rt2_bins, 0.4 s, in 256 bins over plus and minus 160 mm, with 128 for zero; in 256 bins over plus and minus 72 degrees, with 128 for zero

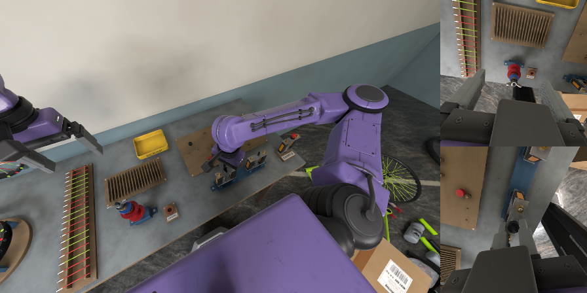R 325 -167 128, 0 1 -100, -87 -50 0, 20. L 442 201 312, 0 0 -100, 0 -100 0, 94. Base. Head -27 55. Camera 114 -33 620, 52 -26 -82, -45 -89 0

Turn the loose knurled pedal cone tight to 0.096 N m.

0 127 128 128 128 128 128 174 128 128 128 128 128 128 0 128 128 128 128 128
